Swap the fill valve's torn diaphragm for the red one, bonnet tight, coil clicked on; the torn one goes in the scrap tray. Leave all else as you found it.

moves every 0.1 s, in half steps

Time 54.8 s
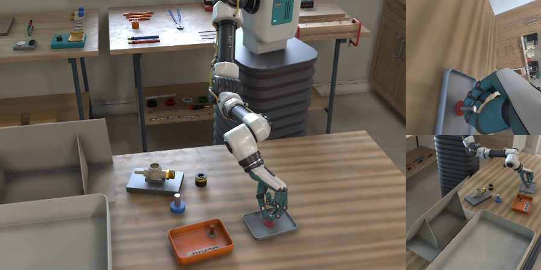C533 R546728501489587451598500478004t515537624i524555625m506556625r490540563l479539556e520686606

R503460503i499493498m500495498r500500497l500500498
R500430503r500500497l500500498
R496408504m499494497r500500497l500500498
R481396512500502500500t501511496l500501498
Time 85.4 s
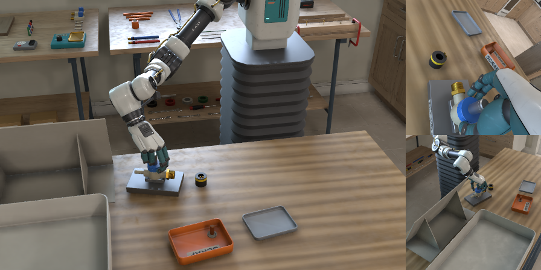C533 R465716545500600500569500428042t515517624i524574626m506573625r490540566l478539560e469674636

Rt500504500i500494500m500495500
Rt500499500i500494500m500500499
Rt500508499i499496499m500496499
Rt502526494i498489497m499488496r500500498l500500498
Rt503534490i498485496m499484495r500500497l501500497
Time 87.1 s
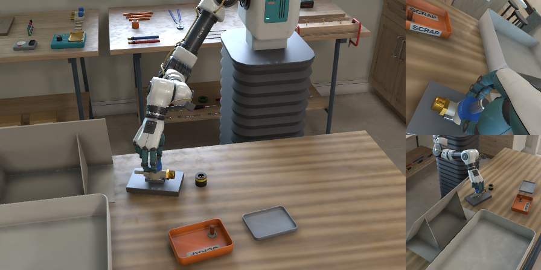C533 R465716545501600500463500407034t515522624i525570625m505571625r490542557l478542551e478689646

R502496504501558501500
R503496503501558501500
R503496503501558501500
R503496503500558500500
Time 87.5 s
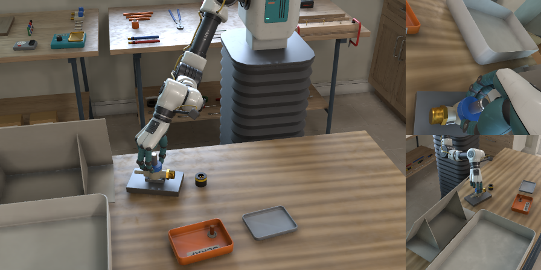C533 R465716545500600499431500428034t514522624i526569625m506571625r490543556l478542551e489692640

R502496504501558499500
R502496504503558500500
R503496506503556500500
R503496506501544501500t510543482i495477492m499476490
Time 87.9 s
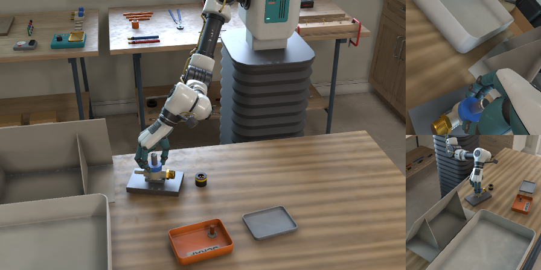C533 R465716544500600499409500458033t510522624i526569625m506572625r490543556l478542551e497690633

R502496507501532501500
R502494504500498500500
Rt513543482
hold
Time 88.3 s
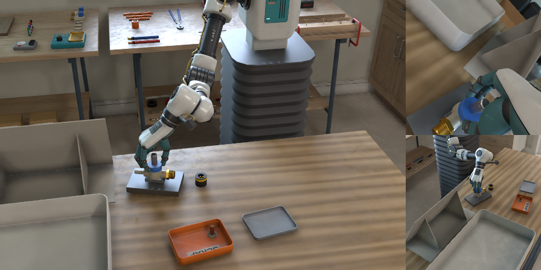C533 R464716544500600499407499463034t513522624i525569625m506571625r490543556l478542551e498690632

hold
hold
R503496503500506500500
R503496503500512500500
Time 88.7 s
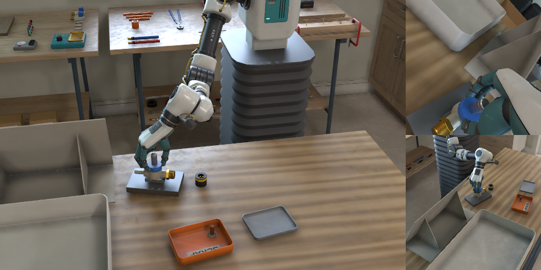C533 R464716544500600499407500464034t513522624i525569625m506571625r490543556l478542551e498690632

hold
Rt512543481i495476491
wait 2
Rt507524494i498487497m500487496
Rt500501500i501500500m500499500
Rt500498500i501502500m500502500
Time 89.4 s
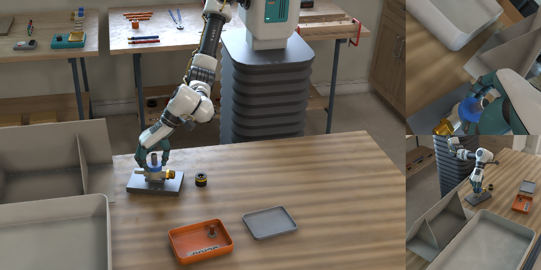C533 R465716544500600499406500467037t511520624i525571626m506573626r490543556l478542551e499690631

Rt501496500i500504500m500504500
R502496504t502490499i499509499m500509499r500499502l500499501
Rt502493499i499509499m500509499r500500504l500500503
Rt502497500i499505500m500502500r500499504l500499504
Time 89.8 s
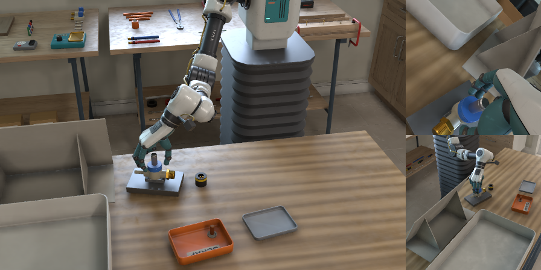C533 R465716545500600499405500467054t513512623i524580625m506582625r490543559l478541553e499689631

Rt502502500i499500500r500497504
R501486501500496500500t501502501i500498500m500497500r500498504l501498504
R501470501500490500500r500499505
R501442501500480500500r500501503l501499503
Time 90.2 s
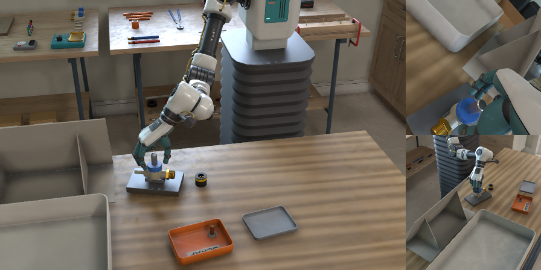C533 R465713544500600499407500464050t515514624i524579625m506579625r490540564l479539558e499689631

R503414503500468500500t500501500r500500502
R509408502499452504500l500500501
R521428503499438510500l500500501
R537460504499428516500
